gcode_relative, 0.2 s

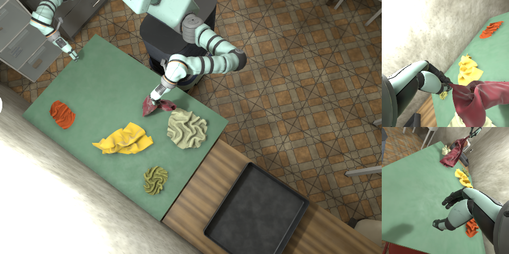R 595 -214 104, 0 0 -100, 23 97 0, 40, tips 13 13 105, 18 66 105, 3 66 105. L 584 330 238, 18 -3 -98, -97 17 -18, 0, tips 10 -37 104, 18 -37 104, 4 -37 105. Base. Camera 797 667 1245, -20 -15 -97, -57 82 -1

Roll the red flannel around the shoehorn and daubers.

T2 G91 G1 X-0.3 Y-6.7 Z11.9 A-0.1 B-1.1 C0.0 S0.0
